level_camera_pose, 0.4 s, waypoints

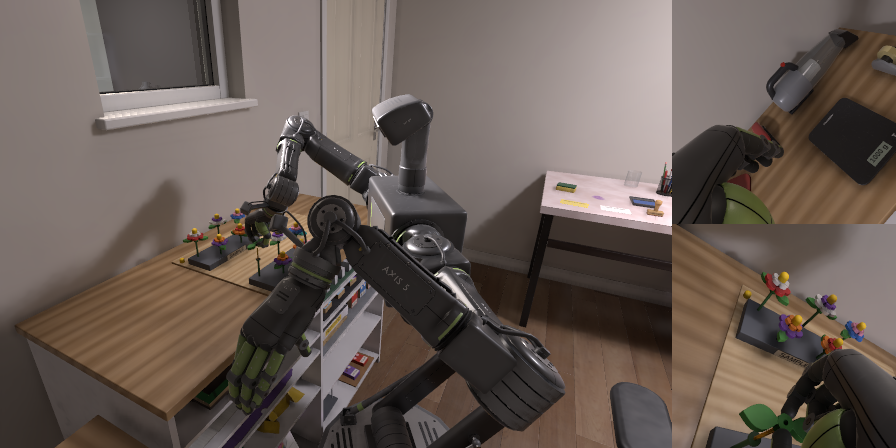R -221 509 1017, -3 100 3, -71 -4 71, 3, tips 18 34 106, 18 59 108, 7 44 65, -10 42 58, -21 41 53. L -82 401 419, 0 100 0, 70 0 72, 96, tips 15 12 123, 21 -106 124, 4 -106 125, -13 -107 122, -28 -104 102. Base. Camera 637, 0 40 92, 100 -1 0
R445627504497600503429496571003t500500500i500500500m500500500r500500500l500500500 L479600355500600500570500572096t500500500i500500500m500500500r500500500l500500500 B500500500

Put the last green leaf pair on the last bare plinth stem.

R445629504497600502429496570000t500502500i501495498r500501499l500500499
